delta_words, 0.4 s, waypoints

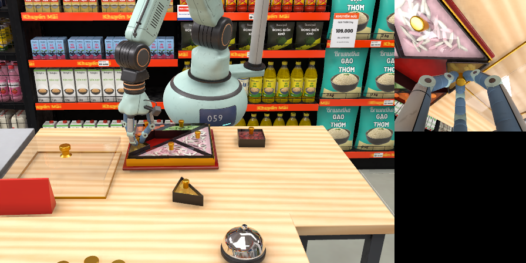R -175 529 1143, -1 100 1, -95 -1 -31, 8, tips 0 -12 146, 12 7 146, -9 6 146. Base. Camera 1414, 0 40 92, 100 0 0

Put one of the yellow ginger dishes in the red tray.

R down 10 close 8t500514492i483490489m518489488 B500500500
